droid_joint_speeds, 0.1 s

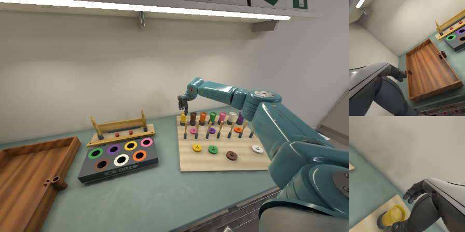R joints 99 60 -89 67 -110 57 -146, 650 -504 119, 0 0 -100, 93 -35 0, 57, tips 15 11 124, 24 82 125, 6 83 125. L joints 36 87 21 126 93 -98 35, 388 391 315, 0 0 -100, -100 0 0, 96, tips 15 12 123, 21 -106 124, 4 -106 125. Torso joints 228. Base. Head -38 33. Camera 172 -55 502, 66 -52 -54, -62 -79 0

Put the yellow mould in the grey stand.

[-0.12, 0.00, -0.03, 0.00, -0.04, -0.14, 0.06, 0.51, 0.000, 0.012, 0.000, 0.000, -0.013, 0.000, 0.000, -0.010, 0.000, 0.00, -0.02, 0.01, 0.00, -0.01, -0.02, -0.01, 0.00, 0.000, 0.000, 0.000, 0.000, 0.000, 0.000, 0.000, 0.000, 0.000, 0.000, 0.000, 0.000, 0.00, 0.00, 0.00]
